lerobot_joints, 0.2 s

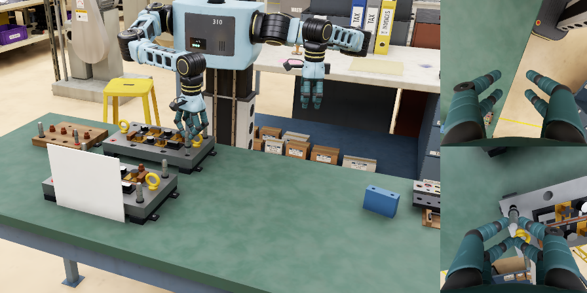R joints 81 -5 -86 65 -100 91 -5, 471 93 121, 0 -1 -100, -26 -97 1, 10, tips 18 -13 130, 19 13 130, -19 5 127, -19 -6 127. L joints 117 107 -101 129 -87 107 -139, 308 423 218, 0 1 -100, -95 -30 0, 38, tips 19 27 131, 19 -27 131, -19 -27 131, -19 28 131. Torso joints 742. Base. Camera 1655 651 717, -84 -33 -44, -37 93 1
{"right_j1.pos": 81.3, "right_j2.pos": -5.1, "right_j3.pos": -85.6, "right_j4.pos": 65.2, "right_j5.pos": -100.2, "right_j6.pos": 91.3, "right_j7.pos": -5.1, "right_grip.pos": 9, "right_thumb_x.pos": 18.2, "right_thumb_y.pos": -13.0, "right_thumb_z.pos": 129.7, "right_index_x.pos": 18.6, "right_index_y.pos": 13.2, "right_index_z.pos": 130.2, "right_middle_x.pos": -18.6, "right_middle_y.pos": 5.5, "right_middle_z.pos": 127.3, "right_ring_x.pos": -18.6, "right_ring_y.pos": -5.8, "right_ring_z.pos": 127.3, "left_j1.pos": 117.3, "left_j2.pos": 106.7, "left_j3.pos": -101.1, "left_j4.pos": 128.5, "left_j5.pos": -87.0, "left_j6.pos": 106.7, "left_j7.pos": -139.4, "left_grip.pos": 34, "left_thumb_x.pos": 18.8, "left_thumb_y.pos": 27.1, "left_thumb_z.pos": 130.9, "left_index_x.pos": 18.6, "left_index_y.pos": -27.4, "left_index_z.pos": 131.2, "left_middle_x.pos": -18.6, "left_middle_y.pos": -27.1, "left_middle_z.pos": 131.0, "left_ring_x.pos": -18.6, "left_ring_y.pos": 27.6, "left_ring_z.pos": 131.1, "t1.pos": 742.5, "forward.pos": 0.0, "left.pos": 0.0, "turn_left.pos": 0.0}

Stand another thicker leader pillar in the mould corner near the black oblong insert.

{"right_j1.pos": 81.1, "right_j2.pos": -5.0, "right_j3.pos": -85.7, "right_j4.pos": 65.4, "right_j5.pos": -100.6, "right_j6.pos": 90.8, "right_j7.pos": -5.0, "right_grip.pos": 0, "right_thumb_x.pos": 18.3, "right_thumb_y.pos": -0.9, "right_thumb_z.pos": 124.3, "right_index_x.pos": 18.6, "right_index_y.pos": -4.8, "right_index_z.pos": 121.7, "right_middle_x.pos": -18.6, "right_middle_y.pos": -5.3, "right_middle_z.pos": 121.6, "right_ring_x.pos": -18.6, "right_ring_y.pos": 5.1, "right_ring_z.pos": 121.7, "left_j1.pos": 117.3, "left_j2.pos": 106.8, "left_j3.pos": -101.1, "left_j4.pos": 128.5, "left_j5.pos": -87.0, "left_j6.pos": 106.6, "left_j7.pos": -139.6, "left_grip.pos": 35, "left_thumb_x.pos": 18.8, "left_thumb_y.pos": 27.2, "left_thumb_z.pos": 130.9, "left_index_x.pos": 18.6, "left_index_y.pos": -27.6, "left_index_z.pos": 130.6, "left_middle_x.pos": -18.6, "left_middle_y.pos": -26.6, "left_middle_z.pos": 131.2, "left_ring_x.pos": -18.6, "left_ring_y.pos": 27.4, "left_ring_z.pos": 131.2, "t1.pos": 742.5, "forward.pos": 0.1, "left.pos": 0.0, "turn_left.pos": 0.0}
